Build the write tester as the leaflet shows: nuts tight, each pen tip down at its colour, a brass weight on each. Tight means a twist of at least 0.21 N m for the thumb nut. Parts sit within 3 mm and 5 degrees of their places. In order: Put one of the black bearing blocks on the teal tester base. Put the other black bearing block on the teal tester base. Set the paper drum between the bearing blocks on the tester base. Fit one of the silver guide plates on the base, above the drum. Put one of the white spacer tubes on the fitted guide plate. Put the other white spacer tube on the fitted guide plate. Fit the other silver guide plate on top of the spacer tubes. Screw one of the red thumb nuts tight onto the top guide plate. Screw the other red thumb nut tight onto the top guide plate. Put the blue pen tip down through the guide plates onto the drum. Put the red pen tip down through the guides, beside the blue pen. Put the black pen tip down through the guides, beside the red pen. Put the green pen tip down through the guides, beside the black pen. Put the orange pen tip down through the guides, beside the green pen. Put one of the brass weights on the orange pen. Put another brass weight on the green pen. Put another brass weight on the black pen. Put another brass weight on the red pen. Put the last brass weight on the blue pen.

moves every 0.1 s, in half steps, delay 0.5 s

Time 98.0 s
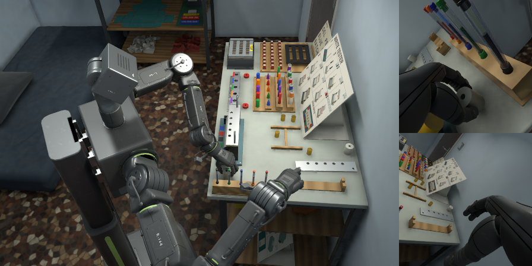C546 R543718407522594526560466572071t513497605i520581605m505581606r492534556l482533550e468710333 L500783473500600500404500529025t513478604i520441605m505441605r492466553l483467548e458706545

L498382509r500499498e485404513
L500368516e475392513
L503368524
L505376532
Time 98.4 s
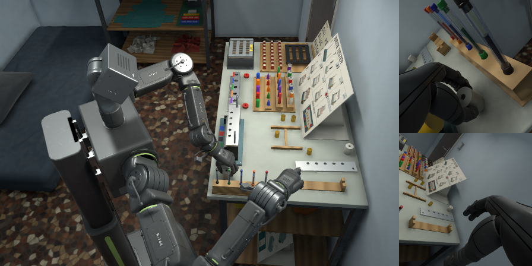C546 R543718407522594526560466572071t513497605i520581605m505581606r492534556l482533550e468710333 L500782473500600500404500528023t513478604i520442605m505442605r492466551l482467546e458705545

L505384542t502474490r499499499l500499499
L508396552
L509404562e438442532
L512416573e435456535
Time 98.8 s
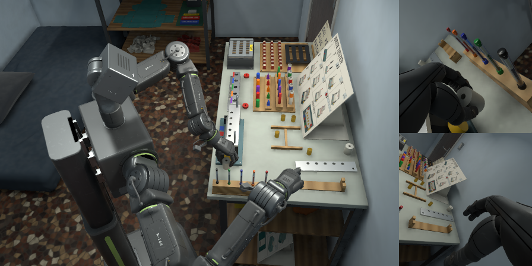C546 R543717407522594526560466572071t513497605i520581605m505581606r492534556l482533550e468710333 L500766474500600500404500528023t513478604i520442605m504443605r492466548l482466544e456692548

L515428583e434470537
L518442595e436486539
L519456605
L522470616
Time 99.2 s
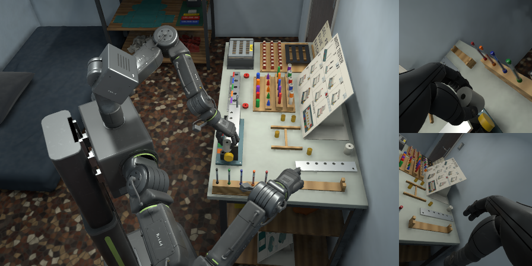C546 R543718407522594526560466572071t513497605i520581605m505581606r492534556l482533550e468710333 L501746480500600500404500528022t512477604i520442605m504443605r491465548l482465543e448678552

L524482624
L524490630
L525496634
L525502636e463528525
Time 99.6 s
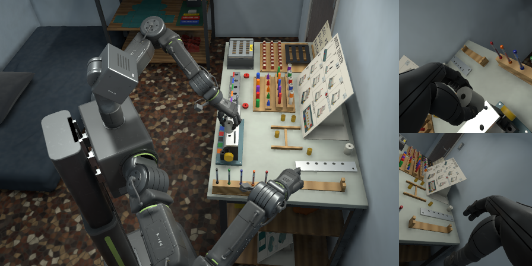C546 R543718407522594526560466572071t513497605i520581605m505581606r492534556l482533550e468710333 L504734493500600500404500529023t512478604i520442605m504443605r491465547l482465543e437672558

L525506636
L524512630
L522520616
L515528583
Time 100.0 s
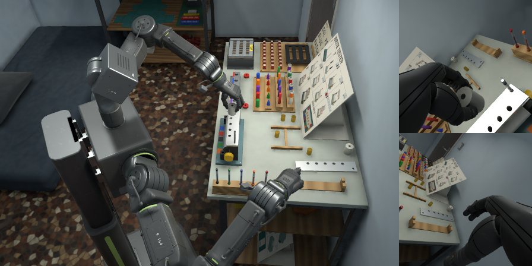C546 R543717407522594526560466572071t513497605i520581605m505581606r492534556l482533550e468710333 L509730513500600500404500529023t512478604i520442605m504443605r491465547l482465543e427676565

L508534550
L502526522
hold
hold
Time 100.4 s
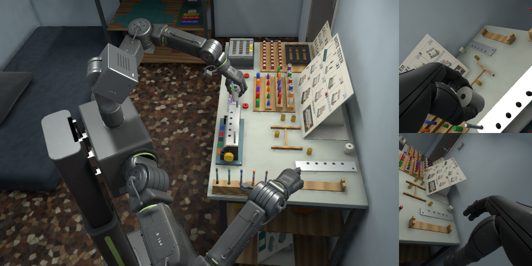C546 R543717407522594526560466572071t513497605i520581605m505581606r492534556l482533550e468710333 L513731535500600500404500529023t512478604i520442605m504443605r491465547l482465543e422681569

hold
hold
hold
hold
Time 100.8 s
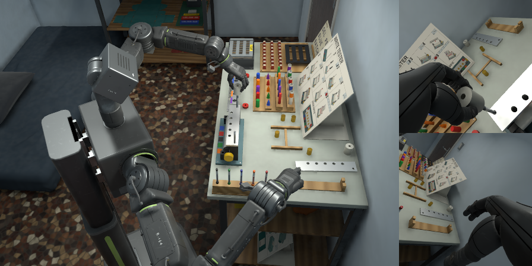C546 R543717408522594526560466572071t513497605i520581605m505581606r492534556l482533550e468710333 L516736545500600500404500529023t512478604i520442605m504443605r491465547l482465543e422685571

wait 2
L498502499498500499500
L496504501494500500500
L494508502i498516495m501512496r500499499
L494510502
L496512501
L498512501
L498514501
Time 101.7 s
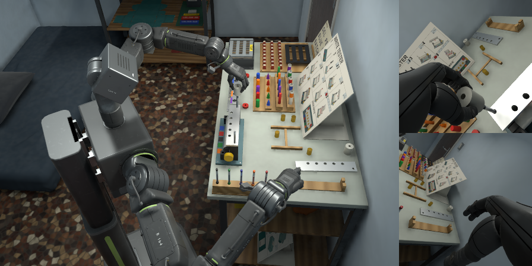C546 R543717407522594526560466572071t513497605i520581605m505581606r492534556l482533550e468710333 L516737546500600500404500529023t512478604i520442605m504443605r491465547l482465543e422686571

L498514499t504475491m499513495
L498514499
L498512499
L498512499t505474490
